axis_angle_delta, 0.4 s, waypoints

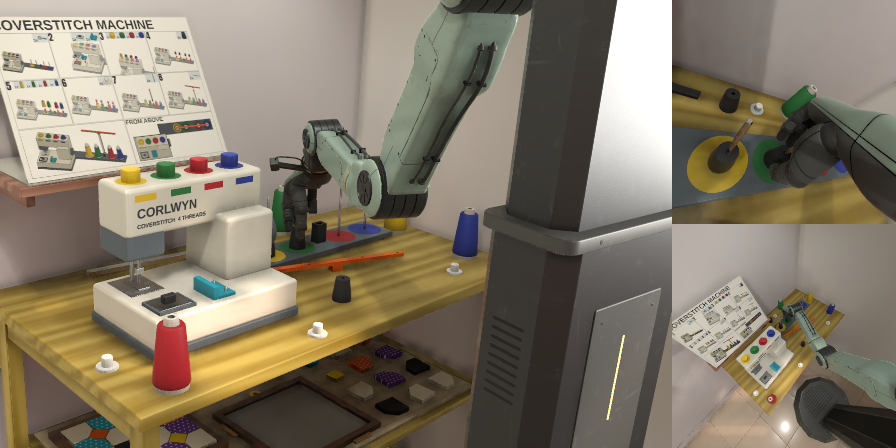R 735 -201 63, -1 1 -100, 92 -39 -2, 41, tips 19 26 149, 31 86 150, 8 87 150, -13 48 79. Base. Camera -598 759 615, 74 -60 -31, -61 -79 6

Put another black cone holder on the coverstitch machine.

position: 0.0 0.0 2.0; thumb: 0.0 0.0 0.0; index: 0.0 0.0 0.0; middle: 0.0 0.0 0.0; ring: 0.0 0.0 0.1
base: 0.0 0.0 0.0
